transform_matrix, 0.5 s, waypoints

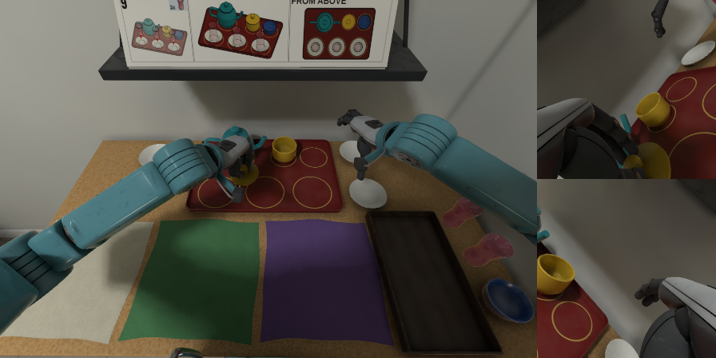R 573 -203 113, 25 5 -97, 95 17 26, 96, tips 15 -31 112, 21 124 112, 5 125 113. L 526 62 96, 24 -10 -97, -90 36 -26, 15, tips 15 -33 124, 21 -62 125, 4 -63 125. Base. Head 0 52. Camera 152 0 532, 61 0 -79, 0 -100 0
right matrix: -0.172 0.952 0.252 0.573 0.985 0.166 0.047 -0.203 0.003 0.256 -0.967 0.113; gripper: 0.096; thumb: 0.015 -0.031 0.112; index: 0.021 0.124 0.112; middle: 0.005 0.125 0.113
left matrix: -0.375 -0.895 0.241 0.526 -0.927 0.362 -0.099 0.062 0.001 -0.260 -0.966 0.096; gripper: 0.015; thumb: 0.015 -0.033 0.124; index: 0.021 -0.062 0.125; middle: 0.004 -0.063 0.125
base: 0.000 0.000 0.000
head: 0.001 0.909

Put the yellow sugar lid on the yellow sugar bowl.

right matrix: -0.173 0.952 0.252 0.573 0.985 0.166 0.048 -0.203 0.004 0.256 -0.967 0.113; thumb: 0.015 -0.031 0.111
left matrix: -0.479 -0.847 0.230 0.574 -0.878 0.463 -0.125 -0.021 -0.001 -0.262 -0.965 0.098; gripper: 0.000; thumb: 0.016 -0.042 0.122; index: 0.020 -0.057 0.124; middle: 0.004 -0.060 0.124
